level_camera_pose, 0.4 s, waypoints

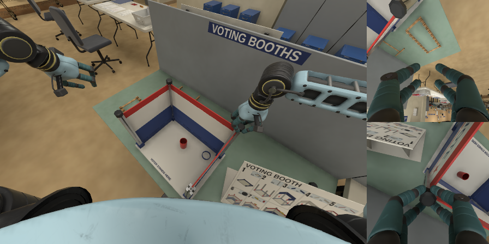R 229 415 256, 0 100 0, -99 0 16, 7, tips 19 -11 130, 19 12 130, -19 12 131, -19 -12 131. L -368 298 388, -4 85 52, -99 5 -16, 28, tips 18 22 131, 19 -22 132, -19 -22 131, -19 22 131. Base. Camera 781, 0 83 56, 100 0 0
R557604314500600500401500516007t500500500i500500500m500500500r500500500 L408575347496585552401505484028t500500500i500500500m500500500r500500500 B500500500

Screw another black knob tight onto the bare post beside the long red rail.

R557604314499600499400499497023t499491501i500508501m500509500r500491500 L408574347496585552401505484028t500501500
